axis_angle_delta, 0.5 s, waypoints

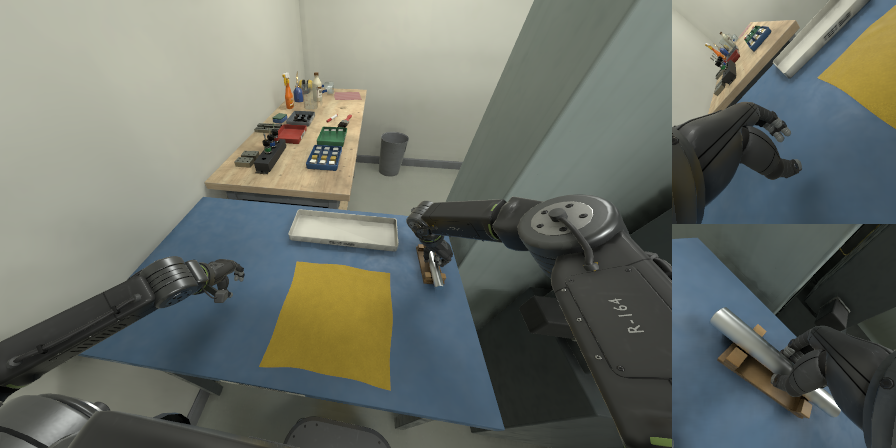R 601 -212 26, -1 14 -99, 7 -99 -14, 10, tips 13 29 104, 19 52 105, 5 52 105, -8 34 52, -17 33 47. L 394 328 76, 0 0 -100, -100 0 0, 34, tips 13 -16 105, 20 -63 105, 5 -63 105, -8 -33 55, -18 -33 50. Base. Camera 135 14 605, 70 11 -70, 16 -99 0

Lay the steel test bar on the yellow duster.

right position: -1.0 2.9 5.0; rotation: -0.07 -0.01 1.00 8.2; gripper: 0.0; thumb: 0.3 2.1 -0.9; index: -0.1 -1.3 -0.5; middle: -0.1 -1.1 -0.5; ring: 0.0 0.0 -0.2; little: 0.0 0.0 -0.2
left position: 0.0 0.1 0.0; gripper: 3.4; thumb: 0.0 0.0 0.0; index: 0.0 0.0 0.0; middle: 0.0 0.0 0.0; ring: 0.0 0.0 0.1; little: 0.1 0.0 0.1
base: 0.0 0.0 0.0
